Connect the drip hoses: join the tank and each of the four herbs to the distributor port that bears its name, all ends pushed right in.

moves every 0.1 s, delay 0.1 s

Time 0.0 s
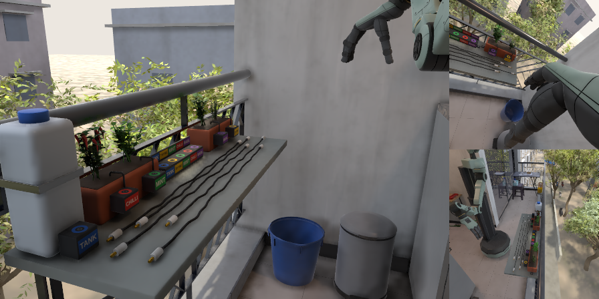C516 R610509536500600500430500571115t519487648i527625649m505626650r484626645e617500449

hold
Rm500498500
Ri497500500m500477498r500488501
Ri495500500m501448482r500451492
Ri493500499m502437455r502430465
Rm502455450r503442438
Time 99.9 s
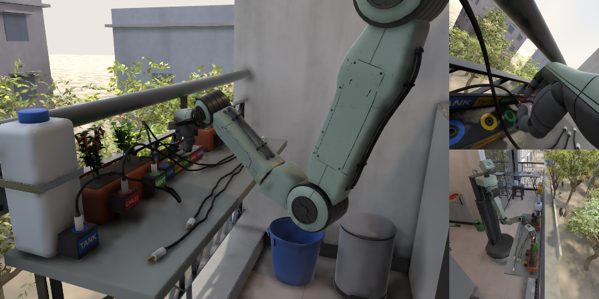C516 R468575519483589542465455582010t523536628i523577631m508553589r487549580e548576419

R499507503500501500500
hold
hold
Rt500501500i500499500
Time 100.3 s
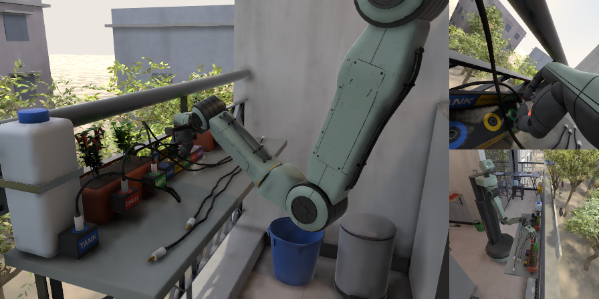C516 R467577521484589544467454582009t523536628i524576630m508553589r487549580e547576419

Rt500504500i501496501
hold
Rt499504500i500496500
Rt500502500i500496500
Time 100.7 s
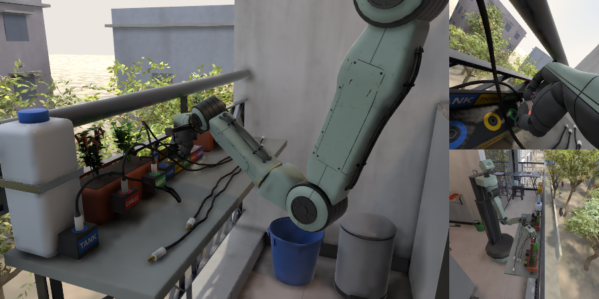C516 R467577521485589543467454582004t523539628i524572630m508553589r487549580e547576419

Ri500496500
Rt500502500i500496501
Rt500504500i501496500
Rt501505498i501496498m500500499r500500499
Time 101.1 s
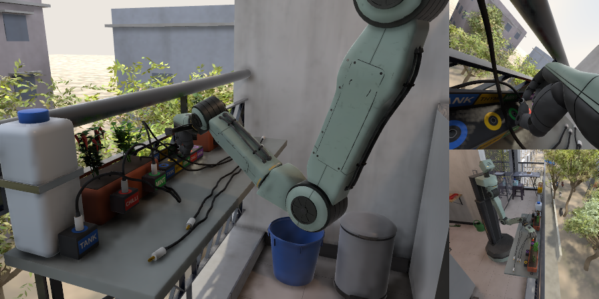C516 R467578521485589543467454582000t522541629i524568631m508553589r487549580e547576419

Rt501511494i502490493m500499496r500500496
Rt502517490i503485490
Rm500500496r500500496
Rt502519490i503483490m500500496r500500497
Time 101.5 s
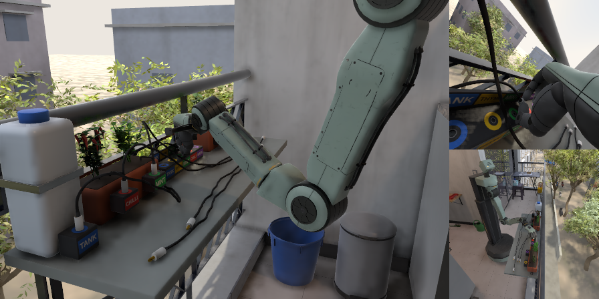C516 R468578521485589543467454582000t523542629i525568630m508552585r487549575e547576419

Ri503483490m500500496r500500497
Rm500500496r500501497
hold
Rt503513494i502488494m500500496r500501497
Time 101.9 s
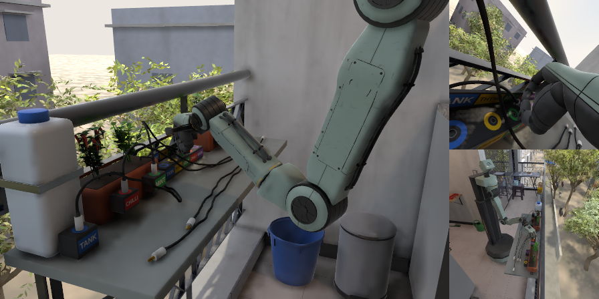C516 R467578521485589543467454582000t522549626i526562627m508552581r487549572e547576419

Rr500501497
Rt501498502i499504503m499500510r500499509
Rt501502502
Rt501501500i500499501m500500505r500499507
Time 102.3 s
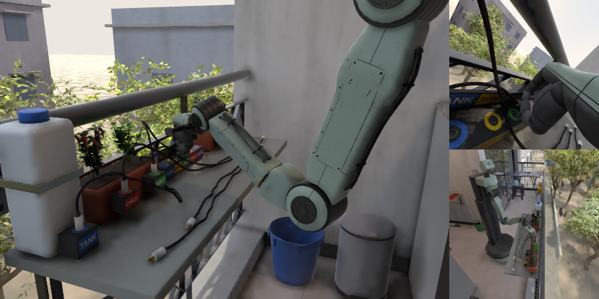C516 R467578521485589543467454582000t521548627i525563629m508552584r487549575e547576419

R500499500t501500500i500498500m500501502
R500496500t501499500i500498500
R500494499499501500500t501496500i499504500m500500503r500500501
R502494499497504499500t501492501i499509501m500500502
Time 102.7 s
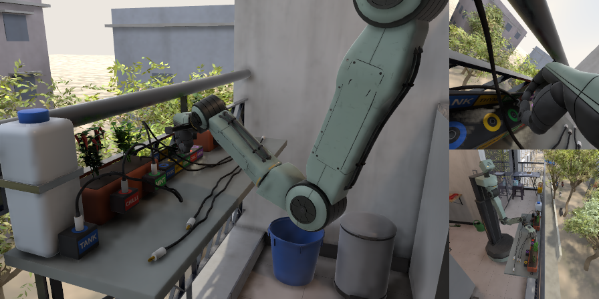C516 R467577521485589543467455583000t522548628i525564630m508552588r487548579e547576419

R503495500495507498500t500490500i498511500
R502496500493509498500t500489502i499511500
R501497500491511498500t500493501
R501497500490512498500t500496500
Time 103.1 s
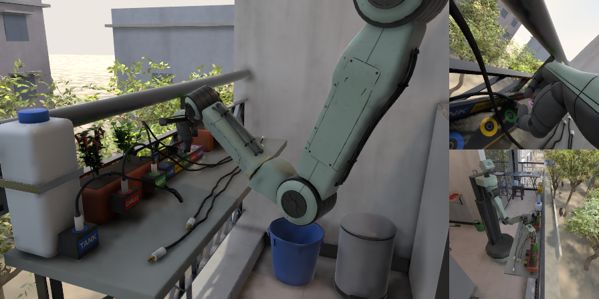C516 R469575520491593536476463590010t522536629i523577630m508552590r487548580e543575422

R502497500490512498500
R502497500490512498500
R502498500490512499500
R502498500490512500500
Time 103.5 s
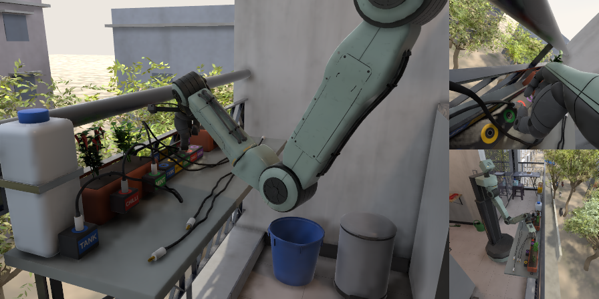C516 R470574520499597523492477597013t522534629i523579631m508552590r487548580e534570429

R502498500489512500500
R502498500489512500500
R502499501490511501500
R501499501491510501500
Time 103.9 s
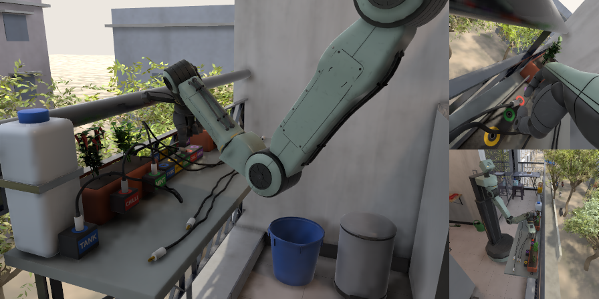C516 R471574519501600507511493599013t522534629i523579631m508552590r487548580e527565435

R501499500494507501500
R500499500498503500500
hold
R500500500500500500500
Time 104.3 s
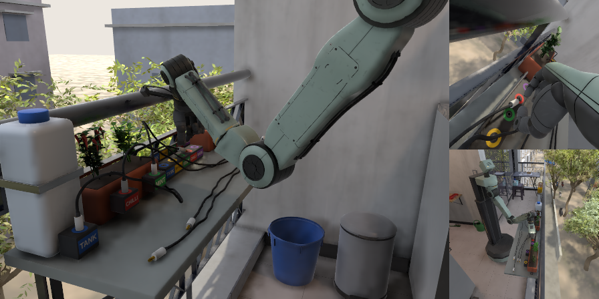C516 R471573519500600500519500598013t522534629i523579631m508552590r487548580e524562439

R500500500
R500500500500497500500t500496500i499504500
R501499499501492500500t500493500i499507500
R503497498501487500500t500490502i499510500
R504496498501484500500t498489506i498510505
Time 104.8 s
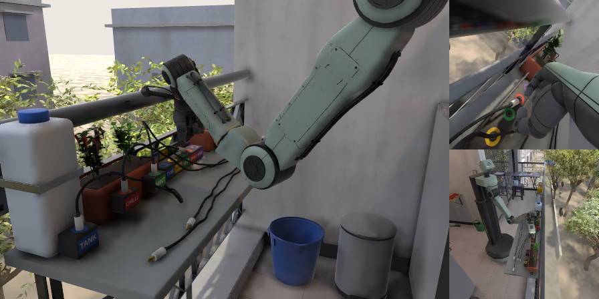C516 R471573519500600500514500599018t522530629i523583631m508552590r487548580e525562439

R504497498502483500500t497489511i497508510
R505497498502483500500t497490514i497510515
R505497497501483500500t499491513i499507513
R506496497501484501500t502491508i500510508
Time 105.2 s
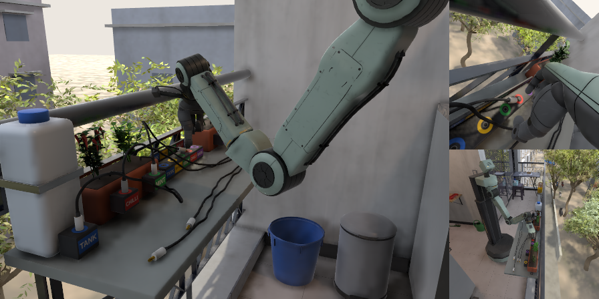C516 R473572518500600503488497599039t519516640i519596642m508552590r487548580e530566437

R506498496502484501500t502489504i501511503
R507499496501483501500t500489501i500512501
R506499496501483501500t500490500i500509500
R506500497501484501500t499494500
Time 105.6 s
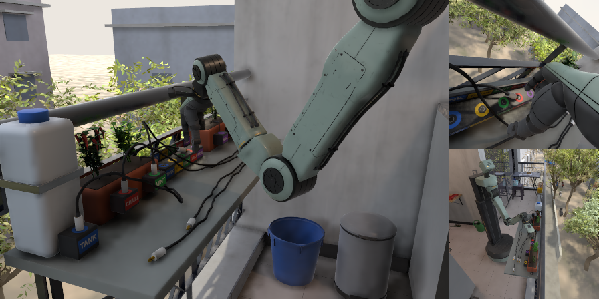C516 R475571516498600505463495593060t520502649i520611650m508552590r487548580e536568436

R505501497501484501500
R505501497501484501500
R504501498501485501500
R503501499501486501500
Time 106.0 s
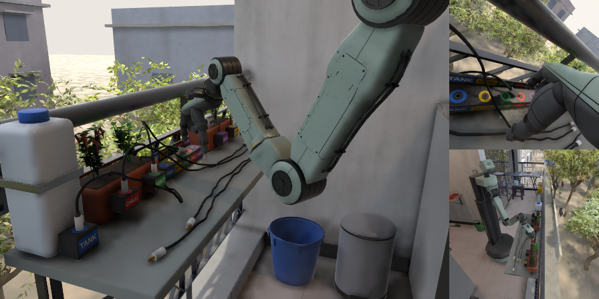C516 R478571515496600506441493581068t519496649i519615650m508552590r487548580e541570436

R502501499500491501500
hold
hold
R499501500500500500500
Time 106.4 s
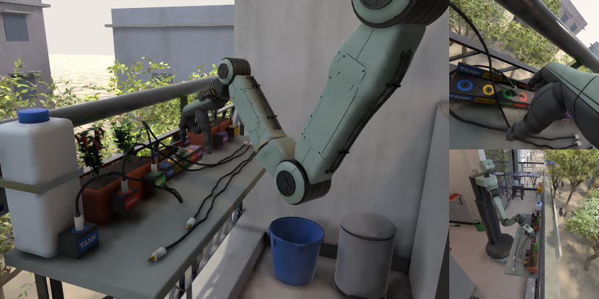C516 R479571514494600506431491572068t519496649i519615650m508552590r487548580e544570437

R499507500
R500513500
R500515500
R500512499
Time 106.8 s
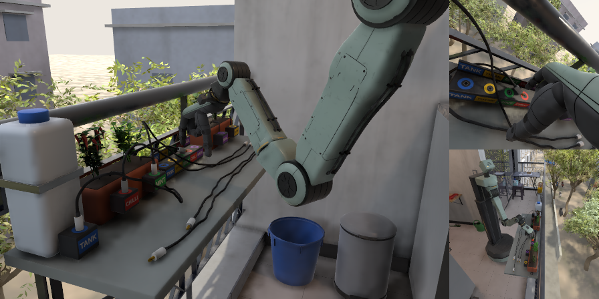C516 R478574514494600506431492572068t519496649i519615650m508552590r487548580e544571435

R503507495
R506502492
R507500490
R507500489
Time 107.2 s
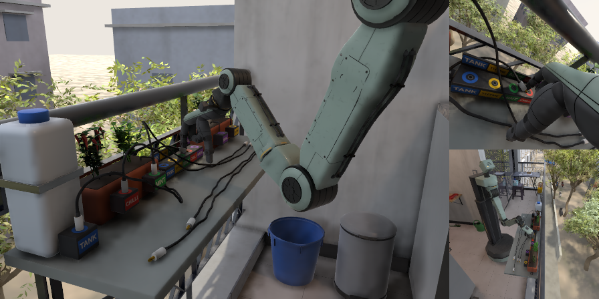C516 R480578513494600506431491572068t519496649i519616650m508552590r487548580e546573432

R507500488
R507500489
R506500489
R506500490
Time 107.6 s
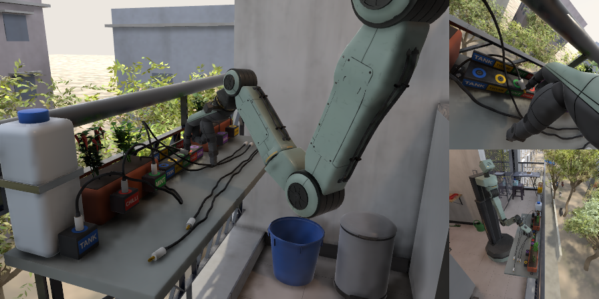C516 R483577508494600506431491572068t519496649i519616650m508552590r487548580e549574428

R503498497
R501496504
hold
R500499502
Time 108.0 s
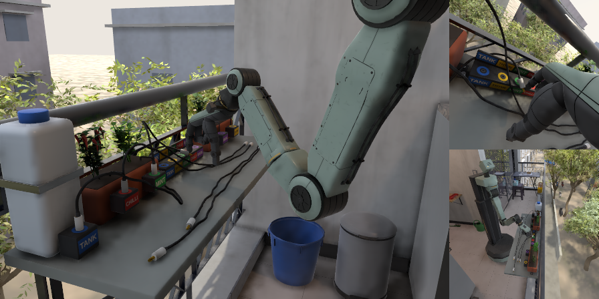C516 R484577506494600506431491572068t519496649i519616650m508552590r487548580e550575427

hold
hold
hold
hold
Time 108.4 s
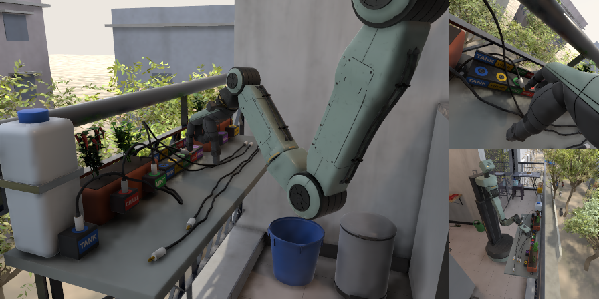C516 R484576506494600506431491572068t519496649i519616650m508552590r487548580e549575428

hold
R500499500
R500493500
R499488501i500499500
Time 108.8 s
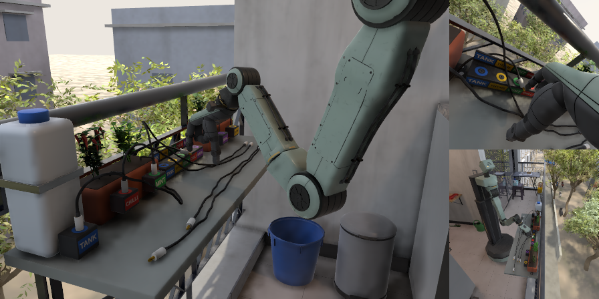C516 R484576506494600506431491572068t519496649i519616650m508552590r487548580e549575428

R498486502501504500500t500503500i500495500
R497487502501508501500t500507500i500492500
R495487502502510502500t500510500i500490500
R493488503503511502500t500510499i500490497
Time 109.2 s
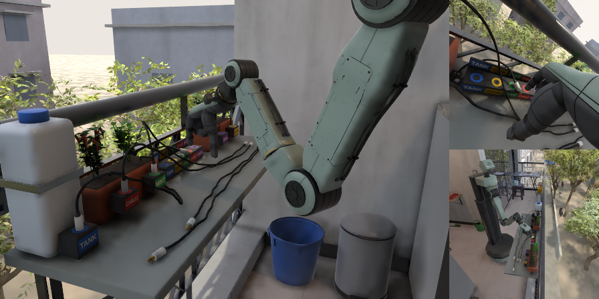C516 R484571507494600507435490576062t520500649i519610650m508552590r487548580e547574430

R490491503503512501500t500508498i500490491
R488494503503512501500t500508493i501490486
R486497504503512501500t501510486i502491484
R486500504503512501500t502510482i502491490
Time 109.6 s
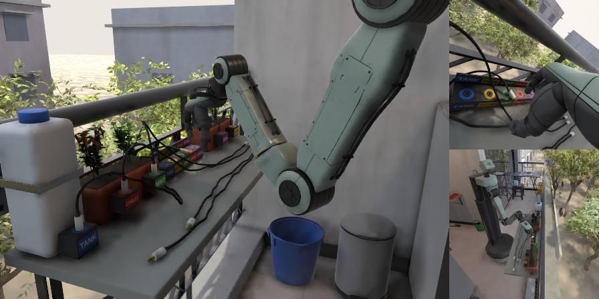C516 R479567509493599513450486585042t520512647i520595641m508552590r487548580e543573430

R486503504503512501500t502508487i502491495
R487506503503512501500t501508494i501491499
R489509503503512501500t500509499i500495500
R490511503503512500500t500508499i501495500
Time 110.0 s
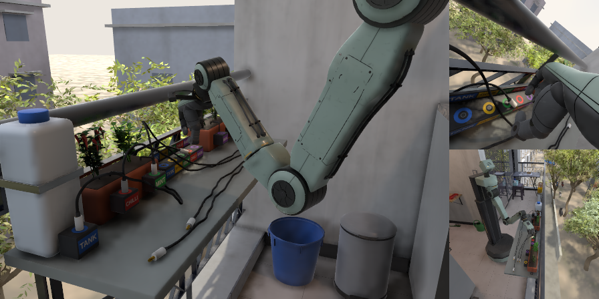C516 R473568511494598518467481593024t522525629i523583630m508552590r487548580e539572428

R492511502503512500500t500506500i500495500
R493510502503511500500t500501500
R496506501502506500500t500501500i500498500
R499502500t500502500
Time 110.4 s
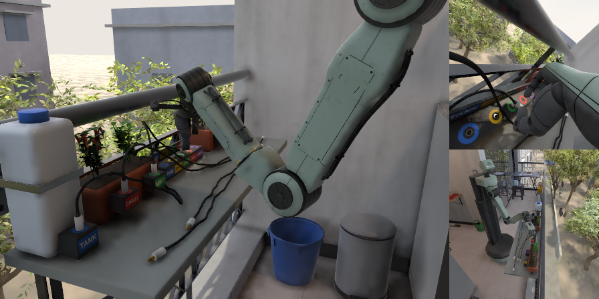C516 R470572512498597523484477596013t522533629i523577631m508552590r487548580e536572426

Rt500501500
Rt501503498i501495498m500500499r500500499
Rt500501500i500499500m500501500r499500500
Rt500502499i500498499m500500499r500500499
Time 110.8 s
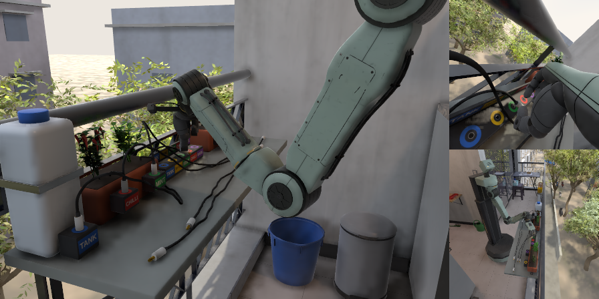C516 R470573512498597523485477596010t522535629i524576630m508552589r487548580e536572426

R500501500t500501501i500502501m500500501r500500501
R500505501502499500500
R500509503504498499500
R500512504504498499500
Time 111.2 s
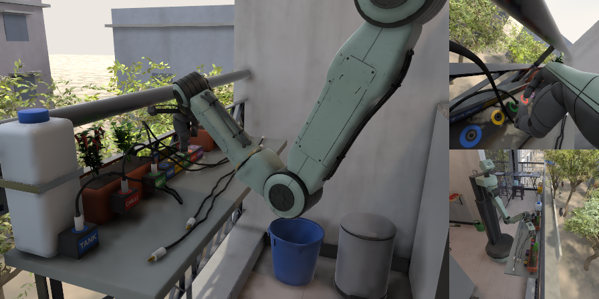C516 R470575513498597526484474595009t522536629i524576631m508552590r486548580e537573424

R499512504504498499500
R500511503
R500508502501499500500
R500504502
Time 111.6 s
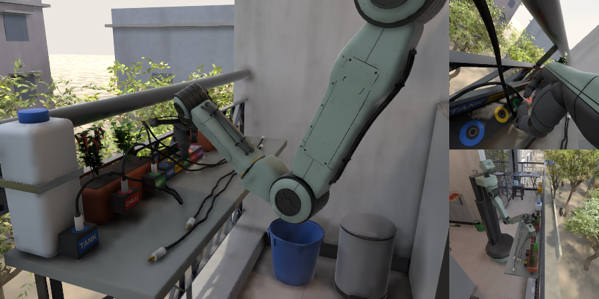C516 R470579514499596529482471594009t522536629i524576631m508552590r486548580e539574423

R500502501
hold
hold
hold
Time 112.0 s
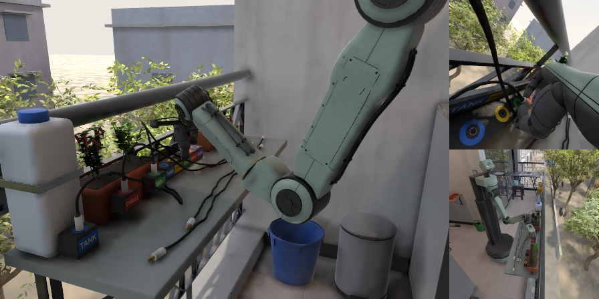C516 R469580514498596529481471594009t522536629i524576631m508552590r486548580e540574422

Rt500502500i500498500
Rt500505500i500495500
Ri500495500
Ri500495500
Ri501495500
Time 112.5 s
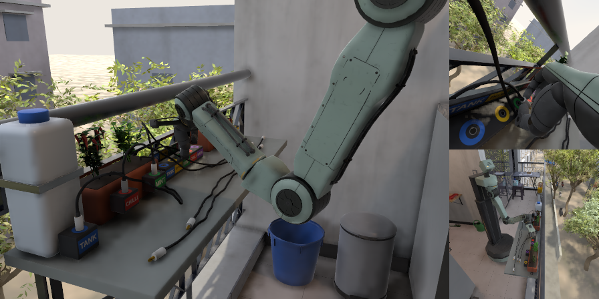C516 R469580514498596529481471594003t522540629i524572631m508552590r486548580e540574422

Rt500503500i500499500
Rt501502498i501496498m500500499r500500499
Rt502510495i502490495m500500497r500500497
Rt503516492i503484491m500499496r500500496
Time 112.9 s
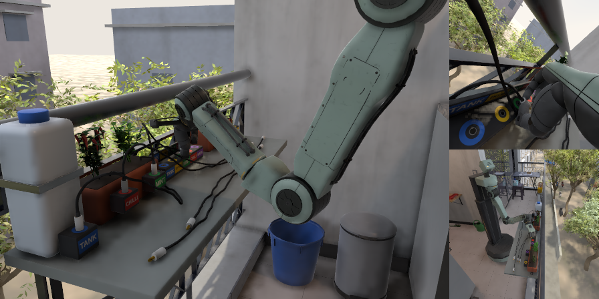C516 R470580515498596529481471594001t522541629i525569631m508552589r486548580e540574422

Rt503518491i503483490m500500496r500500496
Rm500500496r500500496
Ri503482489m500500496r500500497
Rm500500496r500500497
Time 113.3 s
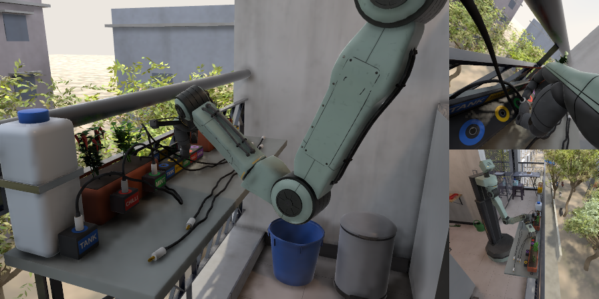C516 R470580515498596529481471594000t522542628i526568631m508552584r486549574e540574422

Rm500500496r500501497
hold
Rt503518491m500500496r500501497
R500500500
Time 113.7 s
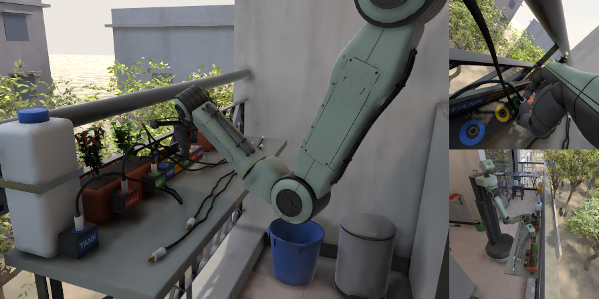C516 R469580515498596529481471594000t521542628i525568631m508552579r486549571e540574422

R500497500499501502500m500501497r500501497
R500495500498501505500
R500494501496502508500
R500496500494503512500
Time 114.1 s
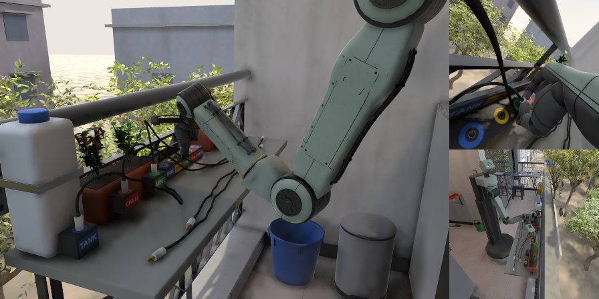C516 R469579514494596527484472595000t521542628i525568631m508553576r486551568e540574423

R500496500494503514500
R501497500494503514500
R501497500495504514500
R500498500495505514500
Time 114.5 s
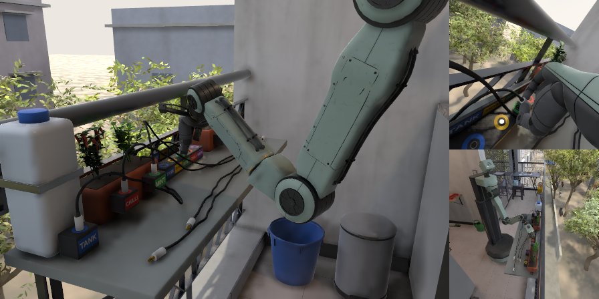C516 R469577514475595519494479597000t521542628i525568631m508553576r486551568e542574424

R500498499495505515500
R500497499496504516500
R501497500496505516500
R501498499496505516500
